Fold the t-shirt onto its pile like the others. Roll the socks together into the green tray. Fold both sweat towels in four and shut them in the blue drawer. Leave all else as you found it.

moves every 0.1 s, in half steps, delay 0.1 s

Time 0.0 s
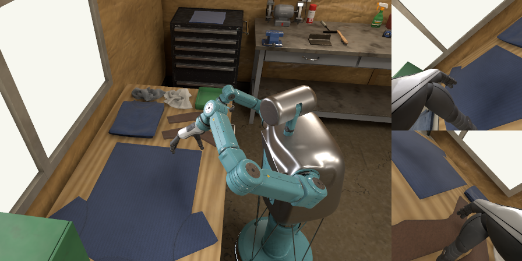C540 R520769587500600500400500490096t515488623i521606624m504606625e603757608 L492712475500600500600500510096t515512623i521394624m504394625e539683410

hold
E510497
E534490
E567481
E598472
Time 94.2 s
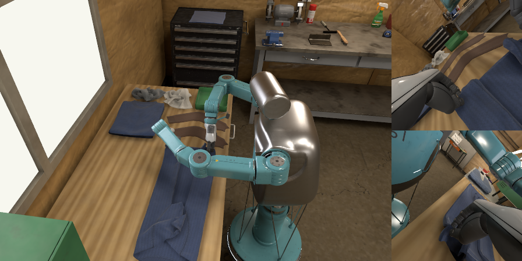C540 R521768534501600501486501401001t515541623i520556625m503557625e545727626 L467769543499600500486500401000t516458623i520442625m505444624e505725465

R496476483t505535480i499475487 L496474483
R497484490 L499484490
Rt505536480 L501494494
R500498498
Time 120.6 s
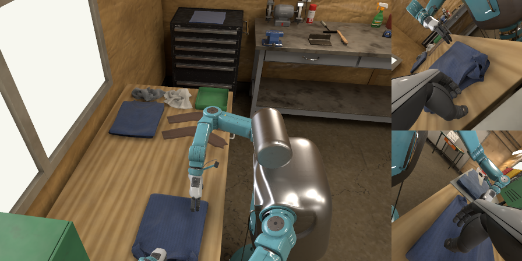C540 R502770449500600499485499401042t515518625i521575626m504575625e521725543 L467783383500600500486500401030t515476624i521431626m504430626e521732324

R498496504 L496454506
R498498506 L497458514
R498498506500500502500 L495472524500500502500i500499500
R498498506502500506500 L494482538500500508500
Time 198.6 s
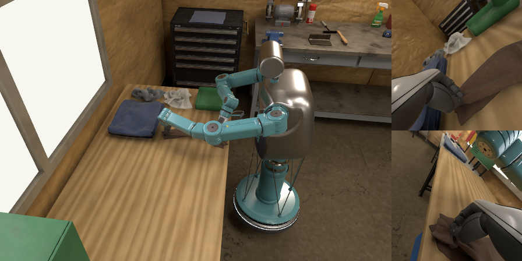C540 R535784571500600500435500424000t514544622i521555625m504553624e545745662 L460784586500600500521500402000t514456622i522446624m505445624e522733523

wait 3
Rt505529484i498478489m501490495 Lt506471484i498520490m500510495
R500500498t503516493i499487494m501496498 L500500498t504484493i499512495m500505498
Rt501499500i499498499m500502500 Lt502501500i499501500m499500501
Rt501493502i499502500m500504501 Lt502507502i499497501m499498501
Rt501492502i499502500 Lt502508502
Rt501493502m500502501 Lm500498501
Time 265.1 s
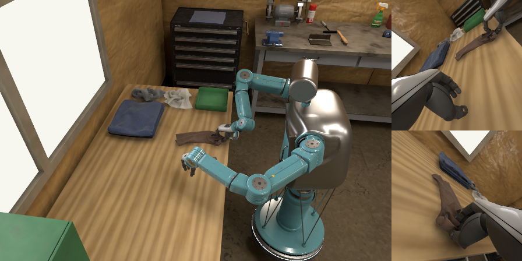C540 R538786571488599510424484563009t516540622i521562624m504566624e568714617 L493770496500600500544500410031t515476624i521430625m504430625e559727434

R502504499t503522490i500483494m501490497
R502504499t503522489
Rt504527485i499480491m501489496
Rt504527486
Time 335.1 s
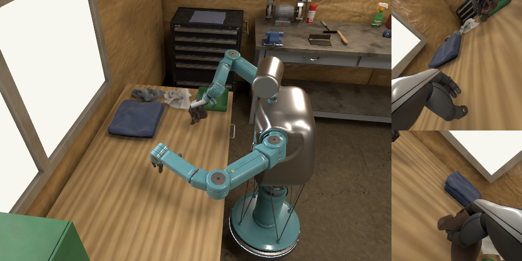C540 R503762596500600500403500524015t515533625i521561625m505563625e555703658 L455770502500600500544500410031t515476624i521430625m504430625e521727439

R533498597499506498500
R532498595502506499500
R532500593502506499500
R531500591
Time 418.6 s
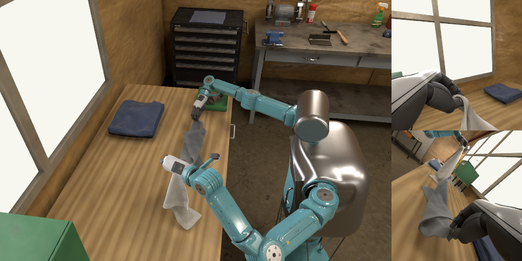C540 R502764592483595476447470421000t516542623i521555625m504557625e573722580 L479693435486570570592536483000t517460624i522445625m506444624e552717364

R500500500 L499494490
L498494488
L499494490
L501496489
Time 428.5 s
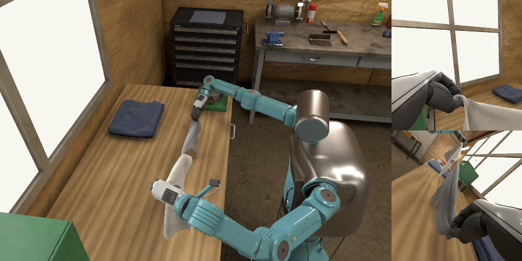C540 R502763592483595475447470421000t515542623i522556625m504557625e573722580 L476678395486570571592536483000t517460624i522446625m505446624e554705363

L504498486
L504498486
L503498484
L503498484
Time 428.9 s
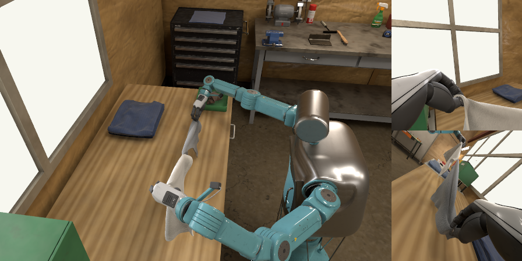C540 R502763592483595475447469421000t516542623i522556625m504557625e573722580 L477678393486570571592536483000t517459624i522446625m505447624e555705363

L503498484
L503498484
L504498482
L504498482
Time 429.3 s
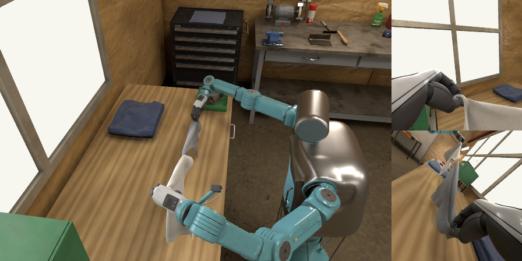C540 R502763592483595475447469421000t516542623i522556625m504556625e573722580 L477678391486570571592536482000t517459624i522446625m505447624e555704363

L505496484
L503496484
L502496482
L502498482
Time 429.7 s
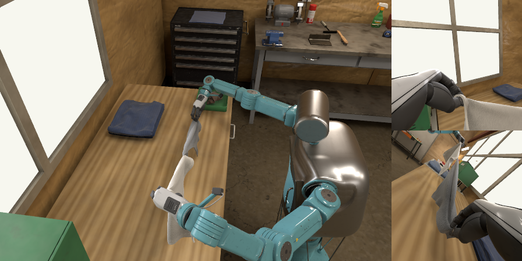C540 R502763592482595475447469421000t516542623i522556625m504556625e573722580 L478678388486570571592536482000t517459624i522446625m505448623e556704362

L504498482t504464479
L504498482
L504496482
L504496482
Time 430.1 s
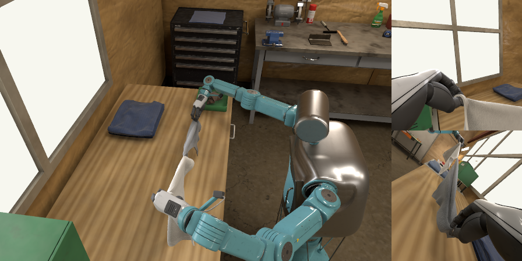C540 R502763592482595475447469421000t516542623i522556626m504556625e573722579 L479678386487570571592536482000t517459624i522446625m505448623e556703362

L504498482
L504498482
L504496482
Rt505534480 L504496480
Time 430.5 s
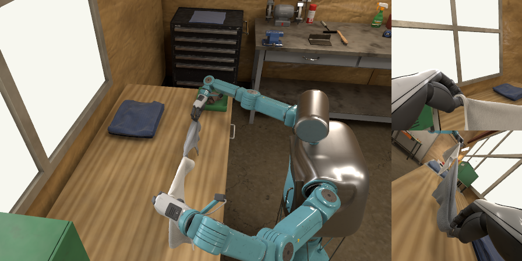C540 R502763592482595474447469421000t516543623i522557626m504556625e573722579 L479678384487570571592536482000t517459624i522446625m505448623e557703361

L504496480
hold
hold
L501496489
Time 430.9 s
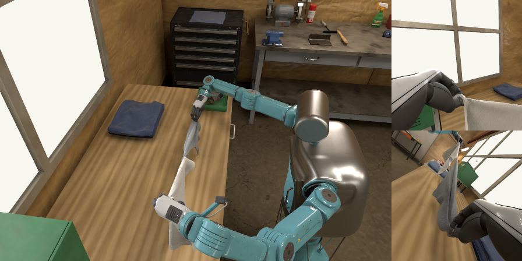C540 R502763591482595474447469421000t516543623i522557626m504556625e573722579 L480678382487570571592536482000t517459624i522445625m505448623e557703361

hold
R500500500500500500500 L500500500500500500500
L500498500
hold
hold
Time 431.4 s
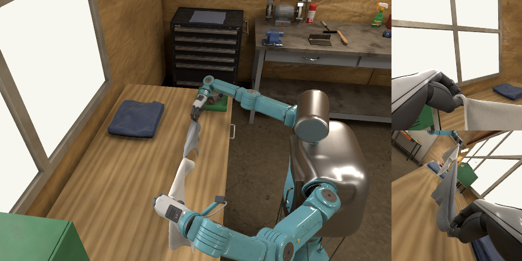C540 R501762590482595473448468421000t516543623i522557626m504556625e573722579 L480679383487569571592535482000t517459624i522445625m505448623e557703361

hold
hold
hold
hold
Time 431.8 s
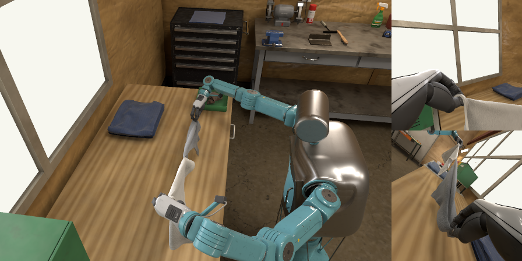C540 R501762590482595473448468421000t516543623i522557626m504556625e573722579 L480678383487569571592536482000t517459624i522445625m505448623e557703361

hold
hold
hold
hold
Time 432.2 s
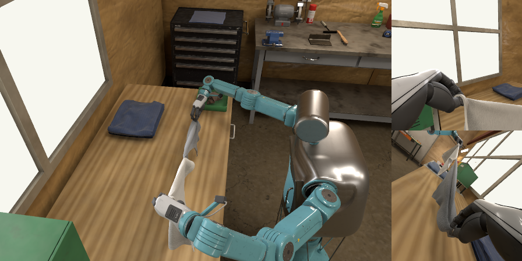C540 R501762590482595473448468421000t516543623i522557626m504556625e573722579 L480678383487569571592536482000t517459624i522445625m505448623e557703361

hold
hold
hold
hold
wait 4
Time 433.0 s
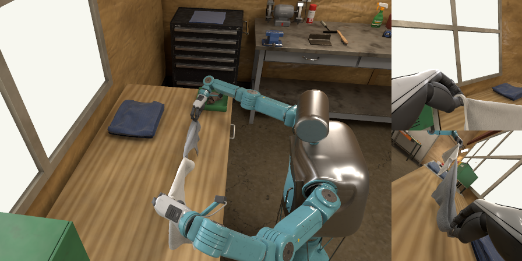C540 R501762590482595473448468421000t516543623i522557626m504556625e573722579 L480678383487569571592536482000t517459624i522445625m505448623e557703361

hold
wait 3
L500496494
L500494494
hold
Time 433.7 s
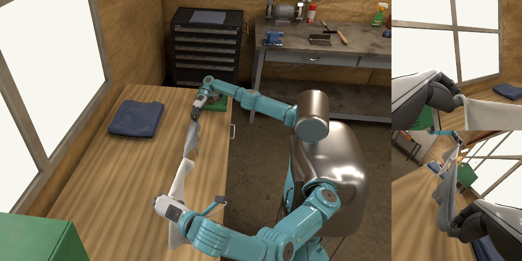C540 R501762590482595473448468421000t516543623i522557626m504556625e573722579 L480678383487569571592536482000t517459624i522445625m505448623e557703361

hold
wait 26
Re510504511 L501498497
R504506507e520506521 L502500506
R504508507504502499500e521506525 L502504518
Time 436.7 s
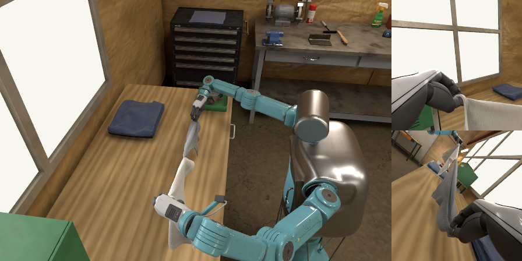C540 R501762590482595473448468421000t516543623i522557626m504556625e573722580 L480678383487570571592536482000t517459624i522445625m505448623e557703362

R504510507505502496500e519506519 L502508531
R504512507507502496500e513506514 L501512540500498500500
R504514507 L500516544
R504512505506500498500 L503518547
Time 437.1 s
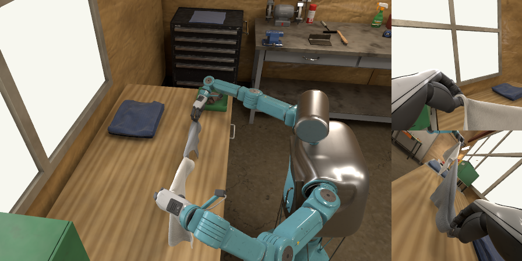C540 R502764591484596476446471421000t516543623i522556626m504556625e577723584 L480680390487570570592535482000t517459624i522445625m505448623e557707360

R503514503505500496500 L505522547
R503516501507500496500 L503524546
R502516499507500496500 L502526544500500500500
R504516501505500496500 L502528544498500501500
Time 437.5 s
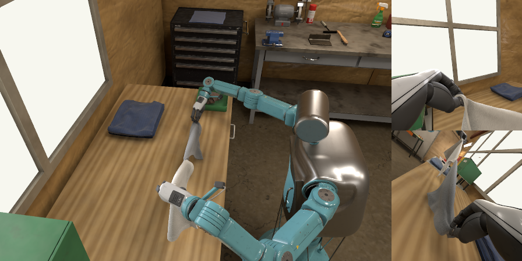C540 R502766591486597479446475420000t516543623i522556625m504556625e578724585 L480685400486570570592536483000t517459624i522445625m505448623e557713358

R502518499505500496500 L501530542
R502520499506500498500 L501534540496500499500
R501520497506498498500 L503536539494500500500
R504520499505498496500 L503538539494502500500
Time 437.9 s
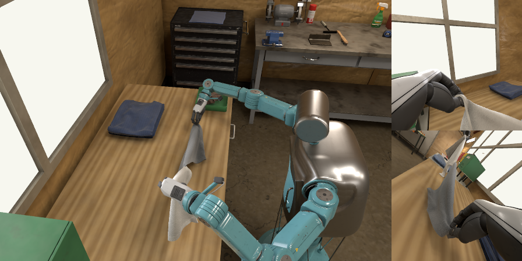C540 R503770591488598483445479419000t516543623i522556625m504556625e579725586 L480691408486571569592535482000t517459624i522445625m505448623e558718357

R503522497505498496500 L501540535491502499500
R501526497505498496500 L500542536491500499500
R502528499507496496500 L501542535489500499500
R501528497507496496500 L501546534489502499500
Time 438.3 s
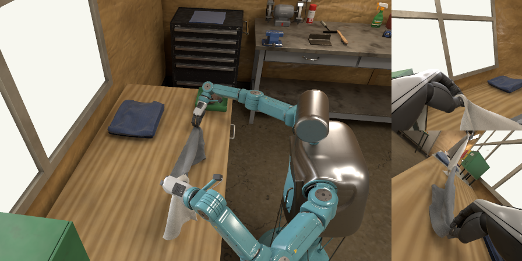C540 R504775591491599486446483418000t516543623i522556625m504556625e579727585 L481699416487575565592534480000t517459624i522446625m505448623e558721358

R503526497505496496500 L502548531489502499500e503506497
R504526499505498496500i498475487 L501546527489500499500e503508497
R503524497506498498500 L501538521492500501500
R501518497504498499500 L501528516494502500500
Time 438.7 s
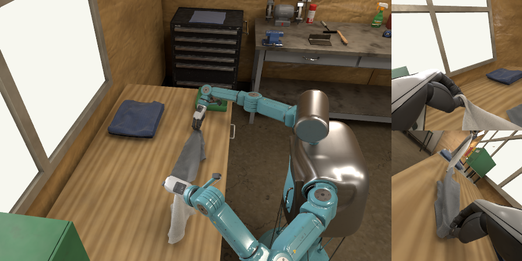C540 R504781591494599490447489416000t516543623i521556625m504556625e577729584 L481709422487580559592532477000t517459624i522446625m505448623e558723357

R500510500502498499500 L501518510496502499500
hold
hold
L500500500
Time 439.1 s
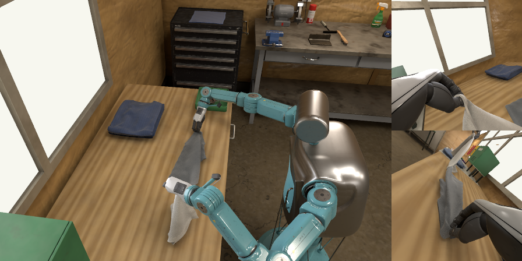C540 R505784591495600492448491415000t516543623i521556625m504556625e577730583 L481714425488582556592531475000t517459624i522446625m505448623e558725358

hold
hold
hold
hold
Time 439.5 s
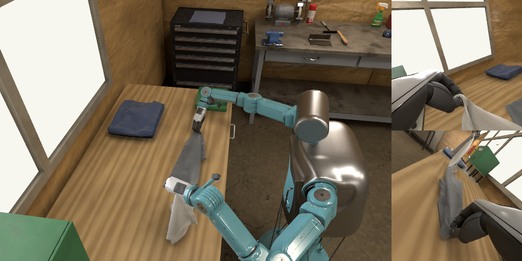C540 R505784591495600492448490415000t516543623i521556625m504556625e577730583 L481714425488582556592531475000t517459624i522446625m505448623e558725358

Rt505532482i498476488
Rt503521490i499483493m500492497
Rt500502498i499496498m500499499
Rt499493501i499503500m500503501
Rt499492501
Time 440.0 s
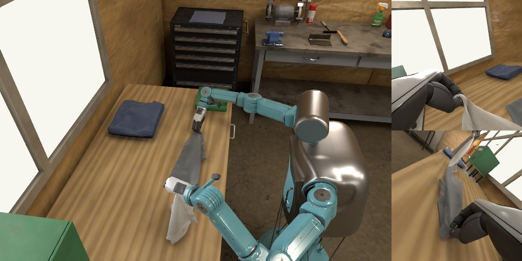C540 R505783591495600492448490415000t515541623i521556625m504555624e577730583 L481714425488582556592531475000t517459624i522446625m505448623e558725358

Rt500493501i500503500m500504501
Rt500494501i500504500m500505500
R498500501i500504500
hold
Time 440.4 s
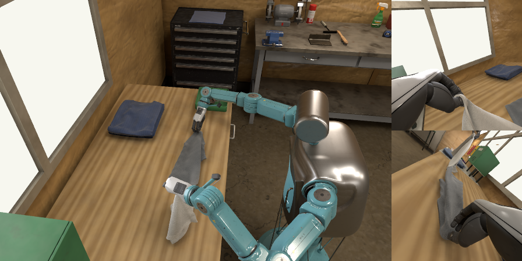C540 R505784591495600492448491415013t515533624i521560625m504561625e577730583 L481714425488582556592531475000t517459624i522446625m505448623e558725358

R499500498
Rt500496500i500503500m500503500
R500500500i500503500m500503500
Rm500503500
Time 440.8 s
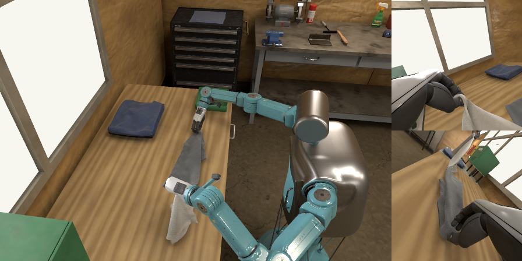C540 R504784591495600492448491415019t515530625i521564625m504564625e577730583 L481714425488582556592531475000t517459624i522446625m505448623e558725358

hold
Rt500497500i500503500m500503500
Ri500503500m500503500
Ri500503500
hold
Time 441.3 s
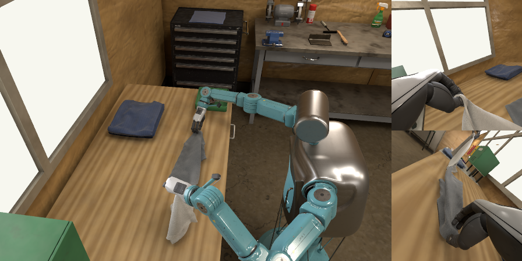C540 R504783591495600492448491415026t515527625i521567625m504567625e577730583 L481714425488582556592531475000t517459624i522446625m505448623e558725358

R499498498t501496500i500503500m500503500
hold
hold
Rt500499500
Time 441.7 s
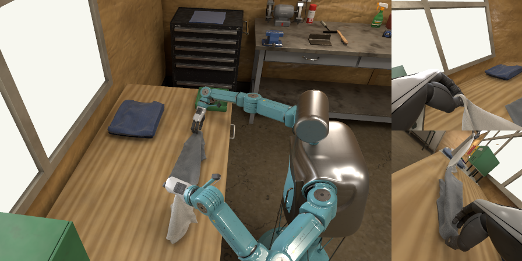C540 R504783590495600492448491415033t515523625i521571625m504571625e577730583 L481714425488582556592531475000t517459624i522446625m505448623e558725358

R499498498t500498500i500503500m500503500
R499492498
R498480494502500499500t500496500i500504500m500503500
R498462488501498497500m500503500
R498450482501494497500t500497500i500502500
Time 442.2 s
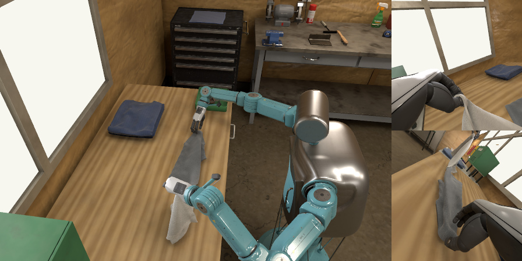C540 R504781590495600492448491415038t515521625i521574625m504574625e578729584 L481714425488582556592531475000t517459624i522446625m505448623e558725358

R496448476503494497500
R495454466504494499500i500501500e503472508
R492462452504492499500e502474506
R489468436503490497500
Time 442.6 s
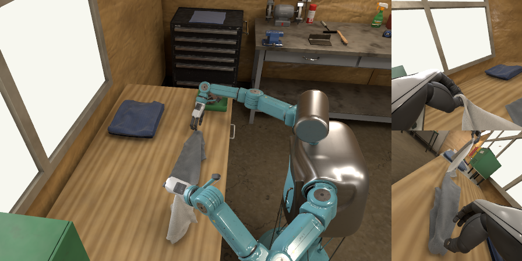C540 R503771585497600494452494413043t515518625i521576625m504576625e579724585 L481714425488582556592531475000t517459624i522446625m505448623e558724358

R485474418505488496500
R483474406504488499500
R484476398504488499500
R483480394504488499500
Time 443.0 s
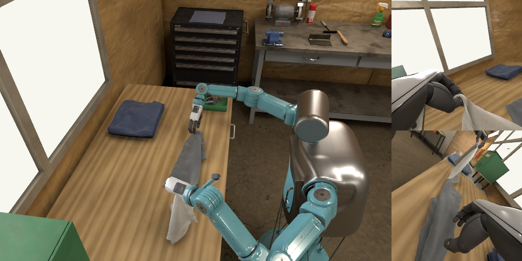C540 R500765569499600498459498409043t515518625i521576625m504576625e577721584 L481714425488582556592531475000t517459624i522446625m505448623e558724358

R484486396504490499500e474486473
R486490403502490499500e473488471
R488494413500492500500e471494470
R485498418498492501500e474498467
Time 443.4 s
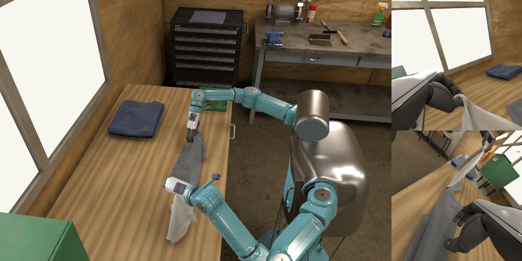C540 R497762548500600501466501406043t515518625i521576625m504576625e572718579 L481714425488582556592531475000t517459624i522446625m505448623e558724358

R486502422498494501500
R490504425500494500500
R488508428500494500500 L500500500
R487510430500494500500
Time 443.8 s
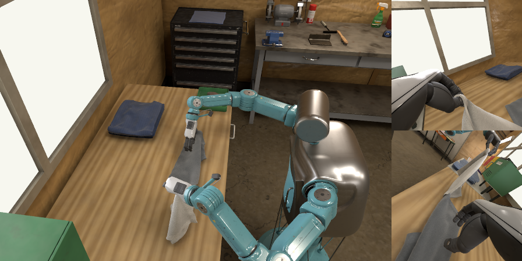C540 R495762531500600500471500404043t515518625i521576625m504576625e567718572 L481714425488582556592531475000t517459624i522446625m505448623e558724358

R490512432500494500500
R491512436
R492514444500498500500
R493514454498498501500e484500472
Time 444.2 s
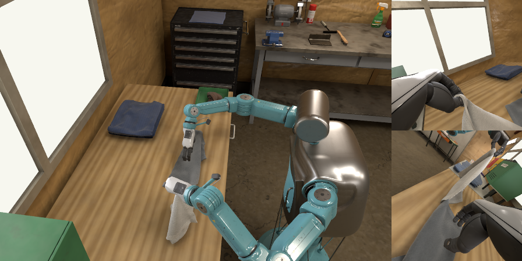C540 R492764517500600501474501403043t515518625i521576625m504576625e562720563 L481714425488582556592531475000t517459624i522446625m505448623e558724358

R495512468
R497506484
hold
hold
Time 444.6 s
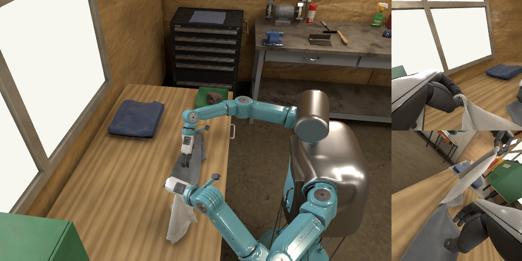C540 R491767509500600500475500403043t515518625i521576625m504576625e560720559 L481714425488582556592531475000t517459624i522446625m505448623e558724358

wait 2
R500500500
R499502498t500499500i500501500m500501500
R504504492502498499500
R507508483t500497500i500502500m500502500
R513516470500496500500t500498500
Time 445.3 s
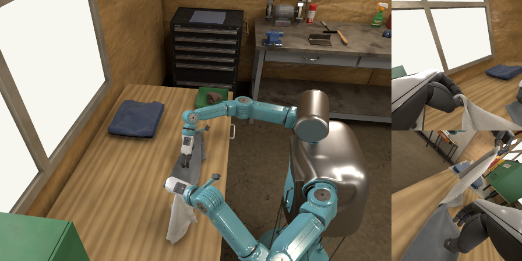C540 R491767509500600500476500403045t515517625i521577625m504577625e560720559 L481714425488582556592531475000t517459624i522446625m505448623e558724358

R518524460500494500500t500497500i500502500m500503500
R521530455500494500500i500502500
R519532458500494500500t500498500i500502500
R515534470
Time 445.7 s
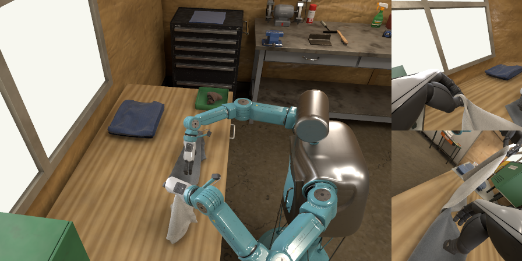C540 R495771501500600501479501402050t515514625i521579625m504579625e559722558 L481714425488582556592531475000t517459624i522446625m505448623e558724358

R508534485
R503534495
R501534497
R500528500
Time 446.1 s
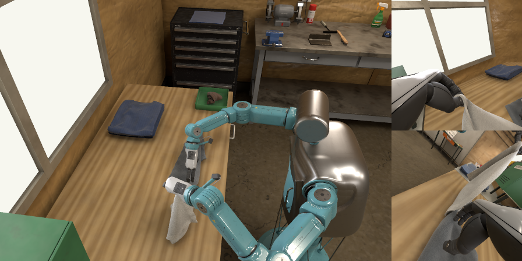C540 R497779497500600501481501402052t515514625i521580625m504580625e559726556 L481714425488582556592531475000t517459624i522446625m505448623e558724358

R500524500
R498516501
R500510500
hold
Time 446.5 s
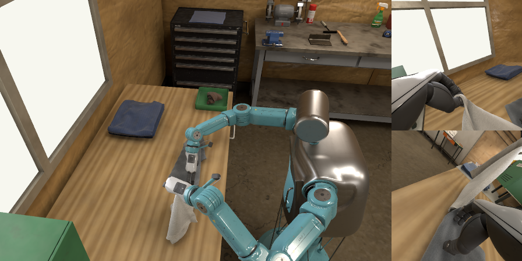C540 R497784497500600500481501402052t515514625i521580625m504580625e559729556 L481714425488582556592531475000t517459624i522446625m505448623e558724358

R501502502
hold
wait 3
R500502500
R500506500
